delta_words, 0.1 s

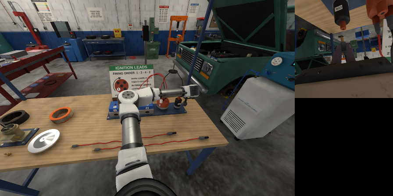R 277 442 639, 10 59 80, -99 7 7, 15. Base. Camera 653, 0 62 79, 100 0 0

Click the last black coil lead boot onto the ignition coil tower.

R down 19 away 28 tipaway 3 cw 1 tipleft 3 close 15 B500500500
